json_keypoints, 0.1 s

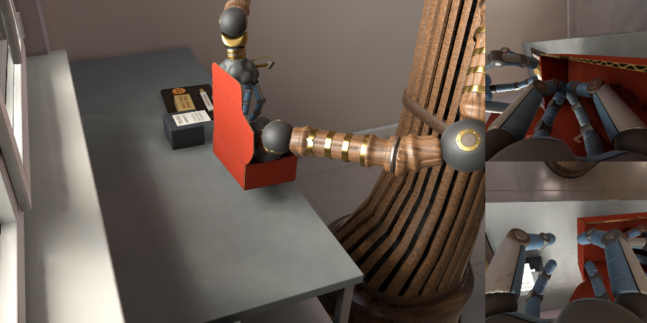R 570 -169 925, -1 15 -99, 70 70 10, 85, tips 0 -41 179, 42 0 179, 10 63 181, -43 0 179. L 580 -41 892, -5 -82 -57, -69 44 -57, 5, tips 0 14 178, 12 1 178, 1 -11 178, -11 2 178. Base. Camera 1021 1135 1675, -28 -78 -56, -94 33 0
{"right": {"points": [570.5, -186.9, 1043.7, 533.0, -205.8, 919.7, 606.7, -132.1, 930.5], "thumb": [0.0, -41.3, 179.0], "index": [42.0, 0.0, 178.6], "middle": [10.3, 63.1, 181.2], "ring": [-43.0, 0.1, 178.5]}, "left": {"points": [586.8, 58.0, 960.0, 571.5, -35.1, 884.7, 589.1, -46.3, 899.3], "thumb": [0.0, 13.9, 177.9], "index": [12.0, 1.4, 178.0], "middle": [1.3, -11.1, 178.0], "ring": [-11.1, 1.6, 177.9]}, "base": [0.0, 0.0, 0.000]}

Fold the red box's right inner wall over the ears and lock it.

{"right": {"points": [574.0, -185.5, 1028.3, 549.8, -192.5, 906.9, 595.1, -150.1, 911.4], "thumb": [0.0, -27.3, 173.0], "index": [23.0, 0.0, 170.6], "middle": [0.3, 28.1, 171.2], "ring": [-24.0, 0.0, 170.5]}, "left": {"points": [591.0, 66.1, 939.2, 576.7, -30.5, 868.8, 590.7, -38.9, 880.3], "thumb": [0.0, 12.3, 176.4], "index": [8.3, 1.3, 176.0], "middle": [3.2, -8.3, 175.9], "ring": [-7.9, 2.6, 176.1]}, "base": [0.0, -0.1, -0.001]}
